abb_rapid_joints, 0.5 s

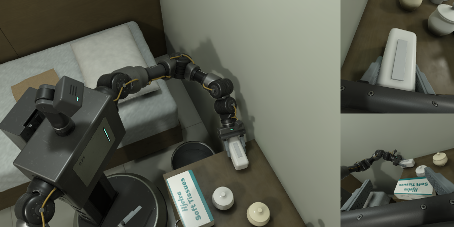R joints 41 54 -14 140 -52 9 -69, 423 -146 1116, 28 94 -20, 90 -33 -30, 110. L joints 30 58 -31 99 -53 0 -125, 563 332 837, 48 -61 -63, -78 -62 0, 58. Torso joints 685. Camera 705 -366 2243, -29 46 -84, 91 41 -9
T_ROB_R: MoveAbsJ [41.2,53.9,-14.0,139.6,-52.4,9.0,-68.9], vmax, fine, tool0;
T_ROB_R: g_MoveTo 110.0;
T_ROB_L: MoveAbsJ [30.4,58.0,-30.6,99.0,-53.3,0.2,-125.2], vmax, fine, tool0;
T_ROB_L: g_MoveTo 57.8;
Set_torso [685.5];

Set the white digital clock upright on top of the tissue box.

T_ROB_R: MoveAbsJ [41.1,54.0,-13.9,139.7,-52.3,9.1,-68.9], vmax, fine, tool0;
T_ROB_L: MoveAbsJ [33.0,59.4,-29.5,104.1,-56.0,-1.3,-118.9], vmax, fine, tool0;
T_ROB_L: g_MoveTo 47.8;
